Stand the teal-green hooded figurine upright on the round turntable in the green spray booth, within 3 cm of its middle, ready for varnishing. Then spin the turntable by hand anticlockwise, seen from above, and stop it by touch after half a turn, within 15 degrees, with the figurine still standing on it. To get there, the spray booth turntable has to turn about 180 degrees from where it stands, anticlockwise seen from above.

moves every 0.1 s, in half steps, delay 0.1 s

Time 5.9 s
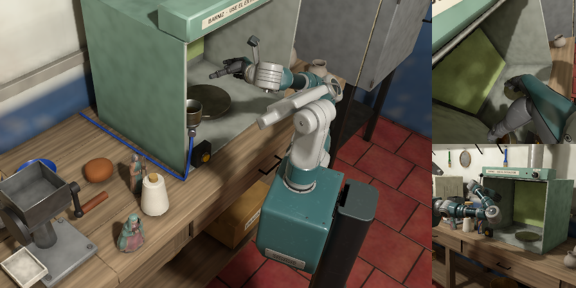C542 R512703562414542528539518590096t515488623i521606624m504606625r487607622l472604602e599723564

R482504459489476488500e480508509
R483502455489474488500
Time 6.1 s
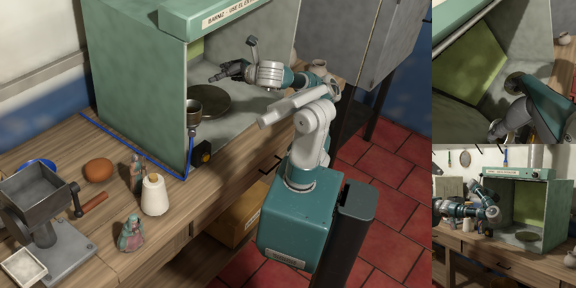C542 R511704558414547520532520593096t515488623i521606624m504606625r487607622l472604602e598723564

R483502452491474490500e482498506
R485498449492474488500
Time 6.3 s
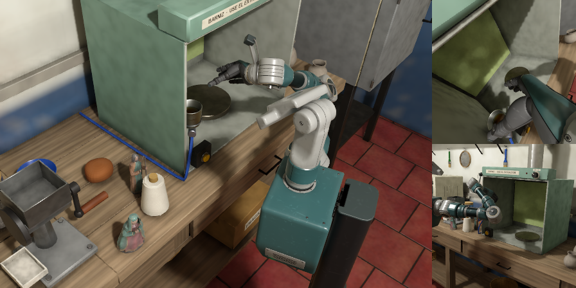C542 R509705553414551510524523594096t515488623i521606624m504606625r487607622l472604602e596724565

R488496446493472489500e489488504
R491496445493472489500
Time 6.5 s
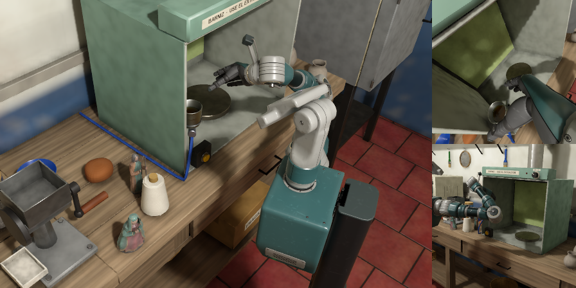C542 R508705548416554500516524596096t515488623i521606624m504606625r487607622l472604602e592724566

R496494445495472488500
R498494446495472488500
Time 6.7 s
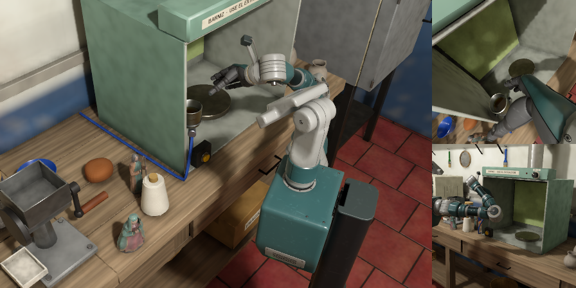C542 R508705543419557491508526596096t515488623i521606624m504606625r487607622l472604602e590723566

R498494446496472489500
R502494447496474489500
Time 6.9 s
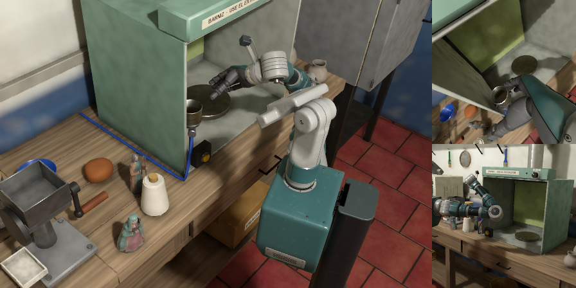C542 R508705537423561482499527596096t515488623i521606624m504606625r487607622l472604602e584724567

R508492447497474487500
R509490448499474489500
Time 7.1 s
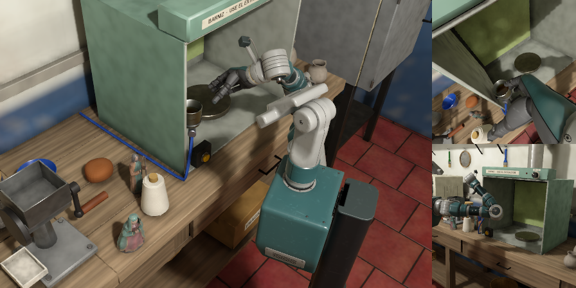C542 R508705532427563475492528595096t515488623i521606624m504606625r487607622l472604602e580723568

R511490452499476492500
R513492453498478490500
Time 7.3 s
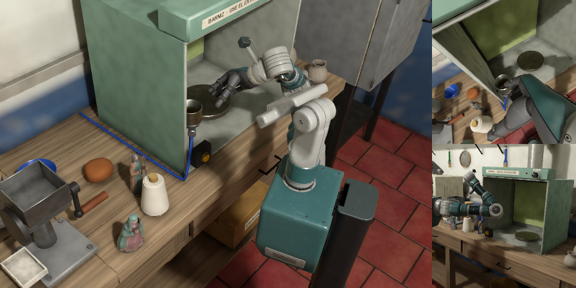C542 R509704527432566468484529594096t515488623i521606624m504606625r487607622l472604602e578721568

R515492457499478489500e556458492
R515492460501480490500e601436482
